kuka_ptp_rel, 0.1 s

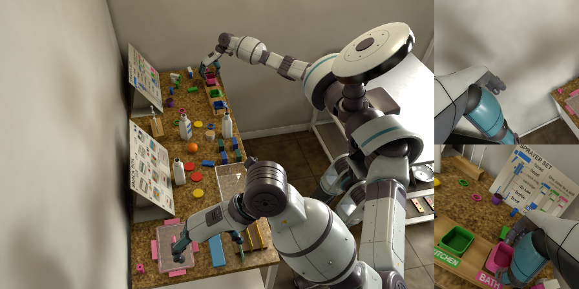R joints 4 59 42 57 78 -72 -54, 401 -961 94, 0 1 -100, 100 2 1, 53, tips 22 20 153, 30 93 155, 6 93 155. L joints 97 60 -37 97 71 -105 25, 664 446 633, 0 0 -100, -100 0 0, 119, tips 21 14 152, 30 -130 154, 6 -130 154. Torso joints 538. Base. Camera 707 831 1398, -12 -67 -73, -98 21 -3

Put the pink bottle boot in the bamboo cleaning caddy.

R: PTP_REL {A1 0.12, A2 -0.05, A3 -0.10, A4 -0.24, A5 0.00, A6 0.09, A7 -0.22}
R: GRIP(37.9)
